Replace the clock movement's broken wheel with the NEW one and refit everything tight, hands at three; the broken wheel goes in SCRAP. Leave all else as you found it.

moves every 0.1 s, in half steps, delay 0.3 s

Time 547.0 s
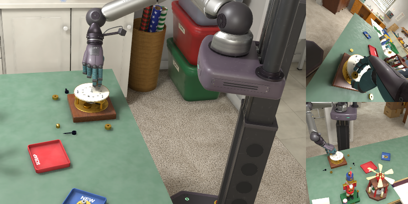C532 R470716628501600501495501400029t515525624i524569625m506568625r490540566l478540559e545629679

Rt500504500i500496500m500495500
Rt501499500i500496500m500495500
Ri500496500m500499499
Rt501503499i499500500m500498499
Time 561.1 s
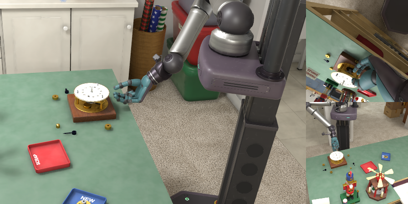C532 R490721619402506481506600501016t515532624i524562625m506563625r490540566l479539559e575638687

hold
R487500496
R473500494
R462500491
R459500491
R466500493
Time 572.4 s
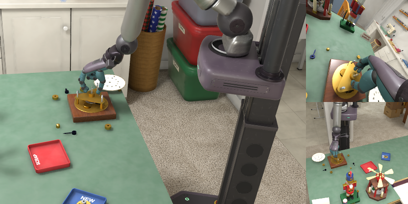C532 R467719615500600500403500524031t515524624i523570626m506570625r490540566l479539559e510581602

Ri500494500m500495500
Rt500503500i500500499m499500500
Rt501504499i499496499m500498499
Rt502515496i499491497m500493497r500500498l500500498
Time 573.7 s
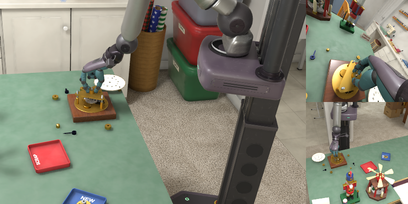C532 R467717614500600500403500524014t515532624i524560625m506562625r491540561l480539555e511580602

R503466500
hold
R501494501r500501499l500501499
hold
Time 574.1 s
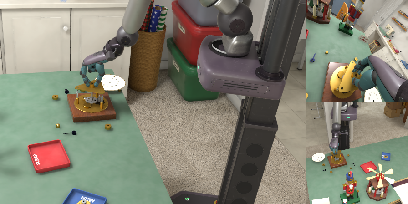C532 R467709614500600500403500524014t515532624i524560626m506562625r490540558l479540552e517573601

hold
Rr500501499l500501499
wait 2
R480490495
R457484487
R421480476
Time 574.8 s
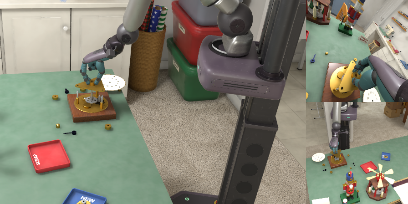C532 R467708614500600500403500524014t515532624i524560626m506562625r490542556l478542551e517572601

R397486469500498500500
R381498463
R377514461
R384538463
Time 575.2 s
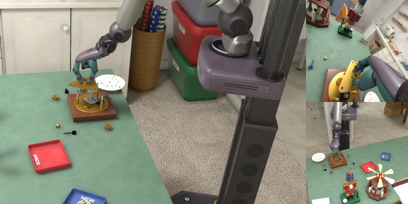C532 R456706611500600500403500524014t515532624i524560626m506562625r490542556l478542551e516574597

R396562468
R417588474500498503500
R440604482
R464608488
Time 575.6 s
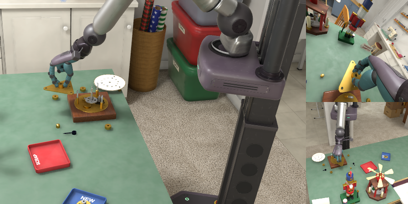C532 R435712604500600500403500523014t515532624i524560626m506562625r490542556l478542551e508585590

R483598495
R494570500
R501542501
R501518501
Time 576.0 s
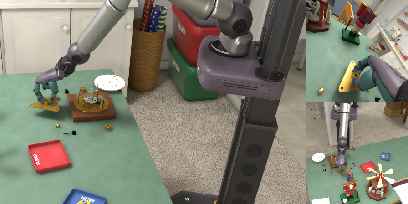C532 R426728602500600500403500522014t515532624i524560626m506562625r490542556l478542551e501599588

hold
hold
hold
Rt503520493i497489496m500490496r499501500
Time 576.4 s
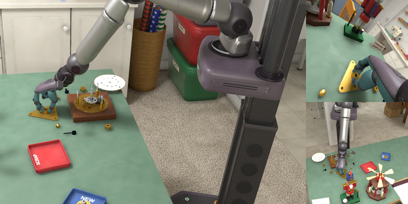C532 R426735601499600500403499523014t515532624i524560626m506562625r490542556l478542551e498608587

Rt501507498i499496499m500496499r500501500
Rt500499500i500501500m500501500r500499500
Rt500497500i500503500m500503500r500499500
Rt500495500i500505500m500505500
Rt500492500i500510500m500508500r500499504l500498504
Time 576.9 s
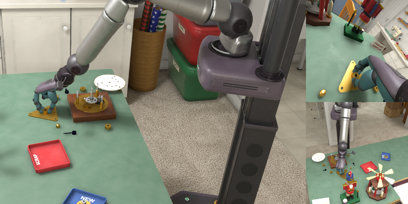C532 R426735601499600500403499523014t515532624i524560626m506562625r490543556l478542551e498608587

Rt500494500l500499503
Rt500497500i499504500m500503500r500499507l501498506
R503496503l501499503
R504478501500502500500m500499500r500500504l500500502
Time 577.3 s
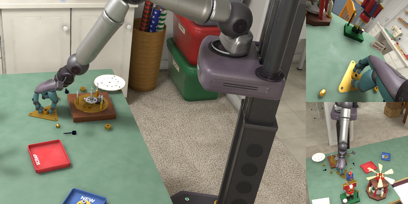C532 R426735601499600500403499523029t515525624i524568626m506569625r490541558l478541552e498608587

R510456504500506500500t501505501i500495500m500495500r500500503l500500504
R531430510500522500500t502515497i499492498m500493498r500500501l500500502
R556418519500542500500t500504500i500497500m501496500r500500502l501499503
R583418526501560499500t501516495i499491497m500492497r500500499l501500500
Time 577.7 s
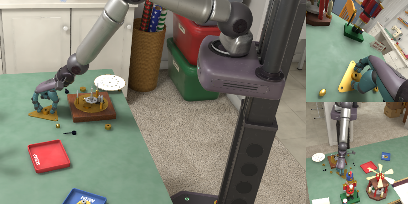C532 R426734602499600500403499523032t514523624i523570626m506570625r490540564l478540556e499606586

R600426531500574497500t499495502i501502501m500501501r500500501l500500501
R607436535500582500500
R613444537500586500500t499491502
R613452537500586500500
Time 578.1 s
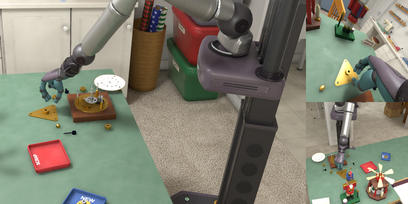C532 R434723604500600500409500541016t515533623i523564625m506564624r490540566l479539559e505598574

R610458535500584500500
R593470530500572500500
R571480523501556499500
R543490516501532499500
